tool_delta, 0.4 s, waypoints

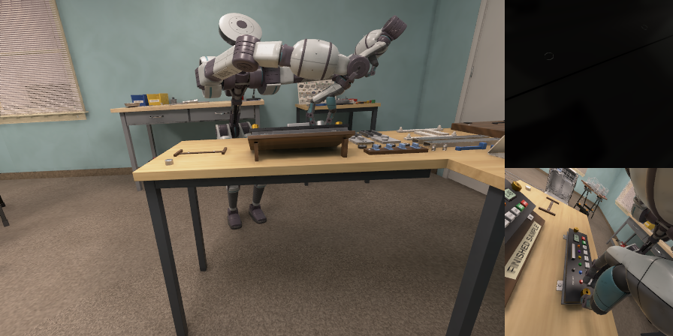R 290 139 999, -3 100 2, -90 -3 44, 25, tips 21 36 153, 34 81 155, 9 80 154. L 600 -49 1309, 0 100 1, 100 0 -2, 4, tips 25 -41 134, 26 -75 135, 9 -54 93. Base. Camera 969, -2 31 95, 100 5 0

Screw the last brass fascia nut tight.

R501502498499505405499t500500500i500500499m500501500 L500500500t500500500i500500500m500499500 B500500500
